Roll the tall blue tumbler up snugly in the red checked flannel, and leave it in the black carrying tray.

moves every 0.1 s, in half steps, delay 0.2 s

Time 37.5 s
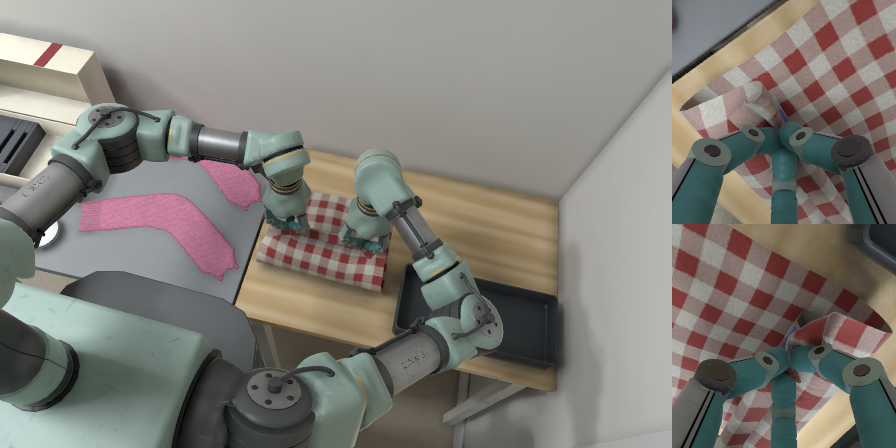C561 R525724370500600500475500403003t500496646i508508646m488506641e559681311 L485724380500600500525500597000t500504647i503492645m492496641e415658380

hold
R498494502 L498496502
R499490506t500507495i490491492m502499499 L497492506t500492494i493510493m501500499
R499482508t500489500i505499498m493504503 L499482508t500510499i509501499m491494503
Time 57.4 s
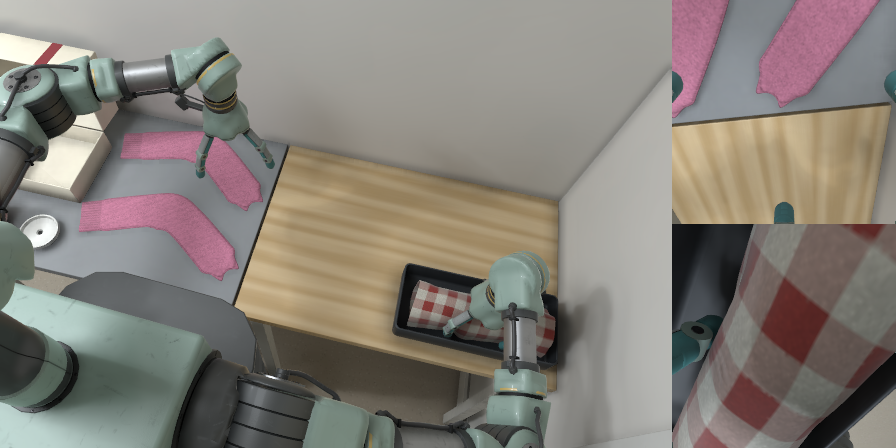C561 R584741333500600500478500402107t500448647i555535646m444536646e568685264 L455707412500600500481500598142t500582646i571459646m429459646e388647387

hold
R497498495t500478499i507500501m494499500
Rt500473498i510501501m491500500
R497494493t500474497m491501500
R497488493t500493499i502501500m497502500
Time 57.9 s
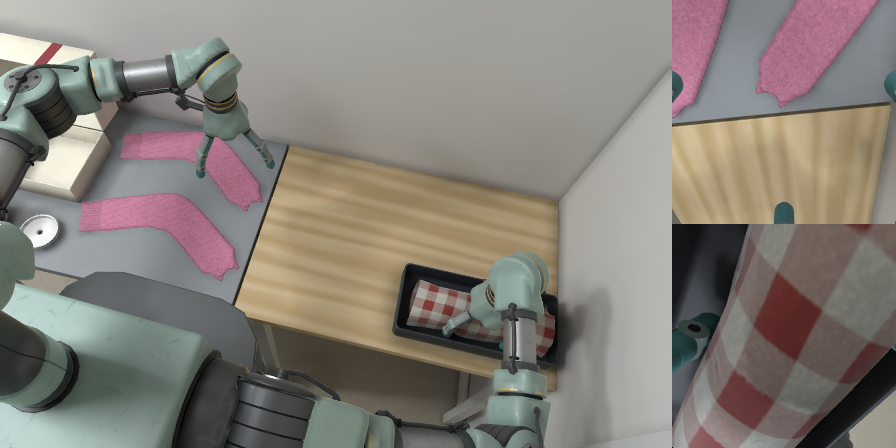C561 R584741333500600500478500402124t500431647i561536647m439535647e568685264 L455707412500600500481500598142t500582646i571459646m429459646e388647387

R497472493t500503501
R497458493
R499448496t500503501m501500500
R498442498
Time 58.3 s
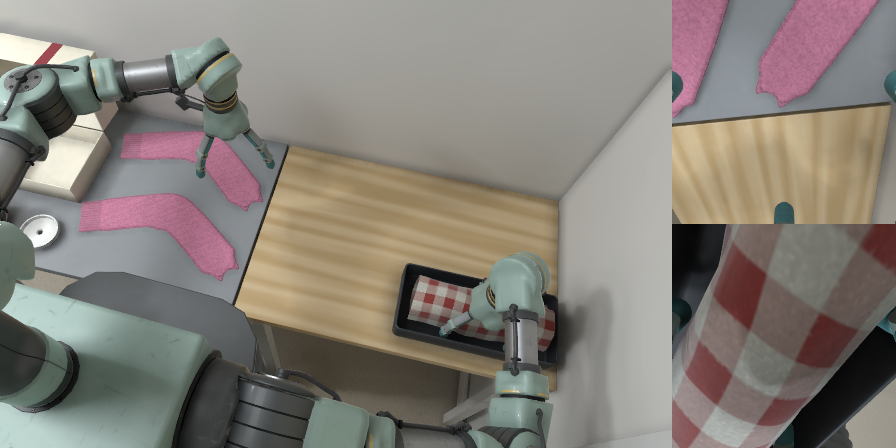C561 R584738332500600500478500402132t500426646i564536647m436537647e569683263 L455707412500600500481500598142t500582646i571459646m429459646e388647387

R498426498e520458505
R498406498e523444505
R498386498e525432506
R496376497
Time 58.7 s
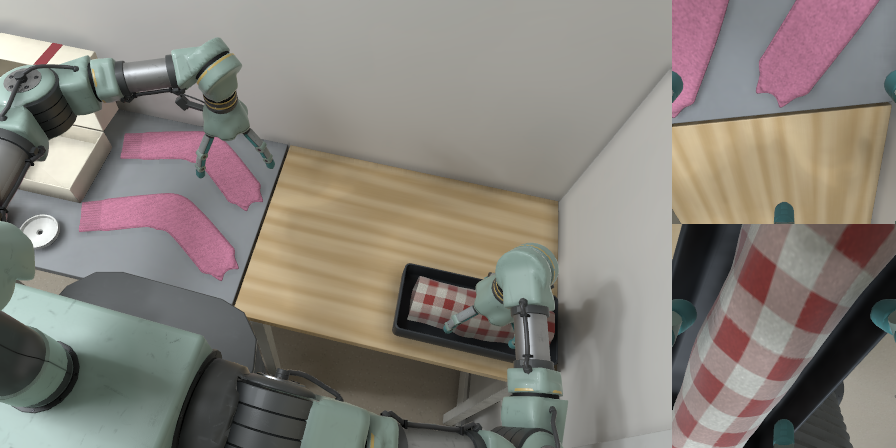C561 R584728332500600500478500402131t500427647i563536647m437537647e572676262 L455707412500600500481500598142t500582646i571459646m429459646e388647387

R496374497
R497380495
R499398496
R499422496
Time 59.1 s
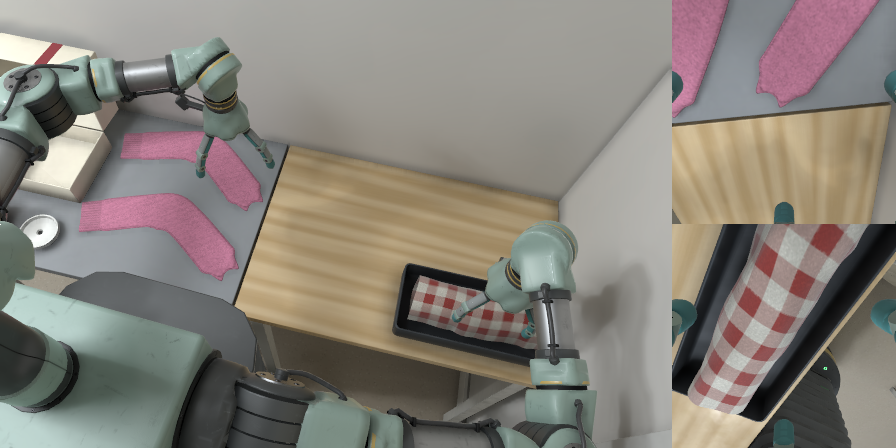C561 R584710332500600500478500402131t500427647i563536647m437537647e576663263 L455707412500600500481500598142t500582646i571459646m429459646e388647387

R499452496
hold
R498488498
hold
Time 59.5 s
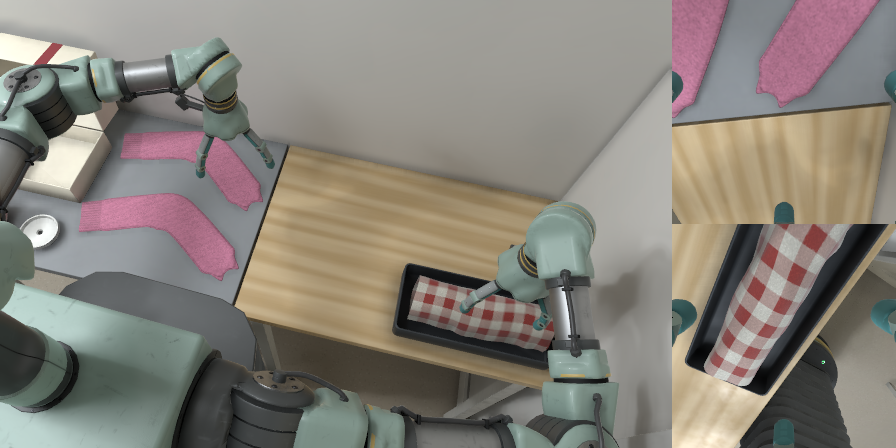C561 R584700332500600500478500402131t500427647i563536647m437537647e578657263 L455707412500600500481500598142t500582646i571459646m429459646e388647387

hold
R496498497
hold
hold
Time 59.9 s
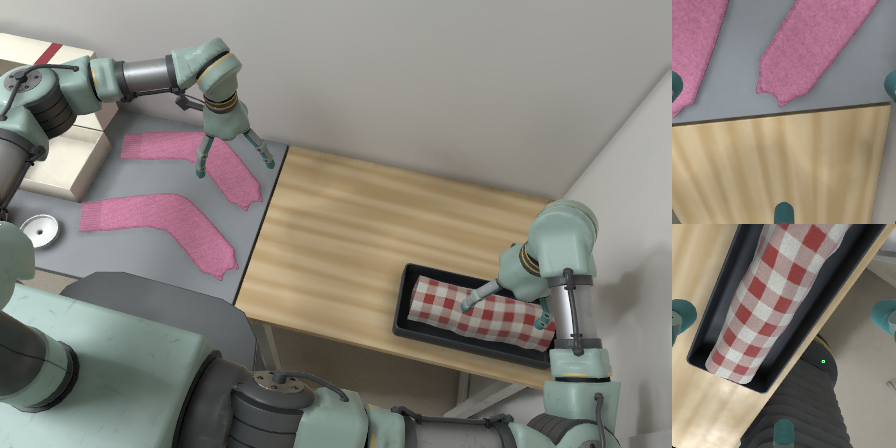C561 R584700332500600500478500402131t500427647i563536647m437537647e578657263 L455707412500600500481500598142t500582646i571459646m429459646e388647387

hold
R496498497
hold
hold
